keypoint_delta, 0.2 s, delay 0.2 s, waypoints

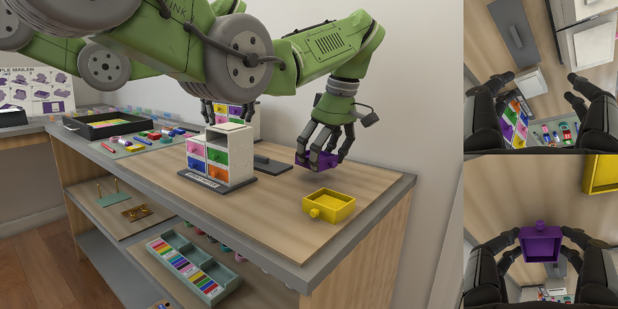R 197 212 598, -11 98 18, -83 0 -55, 62, tips 18 -39 146, 18 39 147, -18 39 147, -18 -39 147. L -13 145 749, -2 100 4, -92 0 -40, 85, tips 18 51 147, 18 -50 147, -18 -51 147, -18 51 147. Base. Camera 275, -1 32 95, 100 2 0

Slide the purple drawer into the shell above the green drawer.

R459500507509501480515499532t500504499i500492499m500492499r500508499 L499540544521500470483500514t500500500i500500500m500500500r500500500 B500500500
